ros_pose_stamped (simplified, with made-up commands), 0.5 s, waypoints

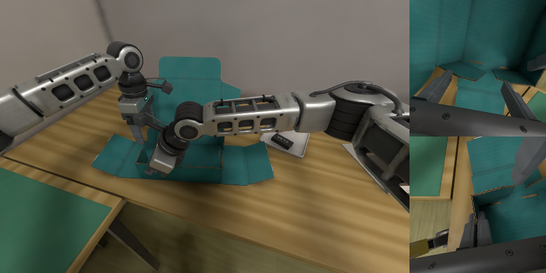R 399 124 873, 8 57 -82, 99 -14 0, 3. L 518 149 912, -5 1 -100, -99 14 5, 88. Base. Head -4 43. Camera 121 -6 1242, 73 -5 -68, -7 -100 0
right_pose: {position: {x: 0.3987, y: 0.1235, z: 0.8730}, orientation: {x: -0.720, y: -0.626, z: -0.228, w: 0.195}}
right_gripper: {position: 0.0026}
left_pose: {position: {x: 0.5182, y: 0.1495, z: 0.9118}, orientation: {x: 0.655, y: -0.755, z: -0.020, w: 0.017}}
left_gripper: {position: 0.0876}
base: {forward: 0.0000, left: 0.0000, turn_left: 0.000}
head: {pan: -0.068, tilt: 0.749}

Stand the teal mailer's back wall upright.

right_pose: {position: {x: 0.3998, y: 0.1235, z: 0.8630}, orientation: {x: -0.722, y: -0.623, z: -0.227, w: 0.196}}
right_gripper: {position: 0.0003}
left_pose: {position: {x: 0.4761, y: 0.1523, z: 0.8977}, orientation: {x: 0.654, y: -0.755, z: -0.033, w: 0.029}}
left_gripper: {position: 0.0870}
base: {forward: -0.0005, left: -0.0001, turn_left: 0.000}
